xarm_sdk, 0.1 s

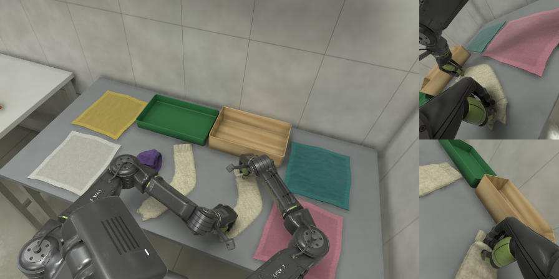R 628 -168 16, 1 2 -100, 90 43 2, 11, tips 15 29 124, 21 55 126, 4 55 125, -13 51 122, -28 56 109. L 370 -167 16, 1 -1 -100, -89 46 -1, 7, tips 14 -33 124, 21 -53 126, 4 -57 125, -12 -51 122, -28 -56 109. Base. Camera -68 -221 972, 64 19 -74, 31 -95 3
right.set_servo_cartesian([627.8, -168.2, 16.1, 178.8, -0.6, 115.5])
right.set_gripper_position(99)
right.move_thumb(14.9, 28.6, 124.2)
right.move_index(20.8, 54.6, 125.5)
right.move_middle(4.1, 55.0, 125.1)
right.move_ring(-12.7, 51.1, 121.7)
right.move_little(-28.1, 55.6, 109.1)
left.set_servo_cartesian([369.6, -167.3, 16.1, -179.3, -0.2, -117.3])
left.set_gripper_position(59)
left.move_thumb(14.5, -33.4, 124.4)
left.move_index(21.0, -53.3, 125.9)
left.move_middle(4.2, -56.7, 125.4)
left.move_ring(-12.3, -51.2, 122.0)
left.move_little(-28.1, -56.0, 109.1)
base.move(0.0, 0.0, 0.0)

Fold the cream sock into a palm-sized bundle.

right.set_servo_cartesian([626.5, -169.9, 13.7, 178.9, -0.6, 115.4])
right.set_gripper_position(86)
right.move_thumb(14.9, 26.2, 124.7)
right.move_index(20.8, 49.6, 125.0)
right.move_middle(4.1, 49.9, 125.1)
right.move_ring(-12.6, 47.4, 121.6)
right.move_little(-27.5, 50.6, 109.1)
left.set_servo_cartesian([371.0, -167.8, 13.0, -179.5, -0.1, -117.3])
left.set_gripper_position(0)
left.move_thumb(15.0, -38.8, 124.4)
left.move_index(21.0, -47.4, 124.4)
left.move_middle(4.2, -51.7, 125.3)
left.move_ring(-12.4, -47.4, 121.7)
left.move_little(-27.1, -51.0, 109.1)
base.move(0.0, 0.2, 0.0)
